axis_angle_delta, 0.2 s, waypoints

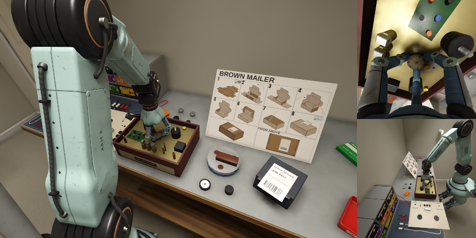R 363 72 900, -1 0 -100, 100 -9 -1, 36, tips 0 -26 146, 22 13 146, -23 13 146. Base. Camera -108 -242 1454, 69 31 -65, 33 -94 -8

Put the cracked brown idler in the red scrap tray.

position: 0.1 0.0 1.4; gripper: 2.1; thumb: 0.0 1.3 -0.5; index: -1.6 -0.9 -0.8; middle: 1.6 -0.9 -0.7
base: 0.0 0.0 0.0
